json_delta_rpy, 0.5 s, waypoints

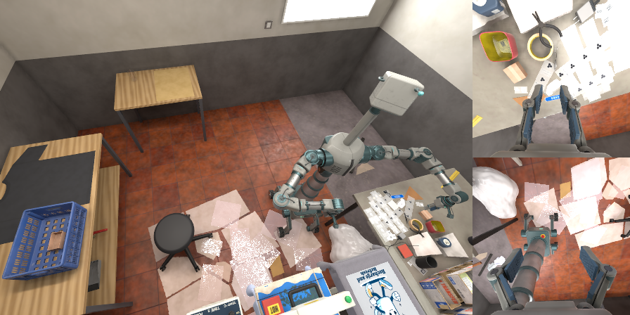R 350 -161 705, 0 3 -100, 2 -100 -3, 96. L 375 654 670, -2 -1 -100, -29 -96 1, 32. Base. Camera 679 -854 2041, -54 11 -84, 13 99 5

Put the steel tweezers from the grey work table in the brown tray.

{"right": {"position": {"x": 0.0, "y": -0.2, "z": 0.0}}, "left": {"position": {"x": 3.0, "y": -18.5, "z": -152.0}, "rotation": {"roll": 0.3, "pitch": -0.2, "yaw": -0.4}}, "base": {"forward": 0.0, "left": 0.2, "turn_left": 0.0}}
